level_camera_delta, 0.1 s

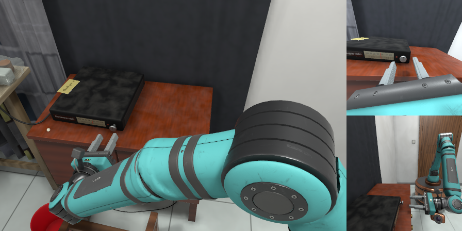R -204 643 563, 23 2 97, 92 -32 -21, 46. Camera 1337, 0 69 72, 100 0 0

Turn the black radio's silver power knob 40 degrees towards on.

R500501511502496497500
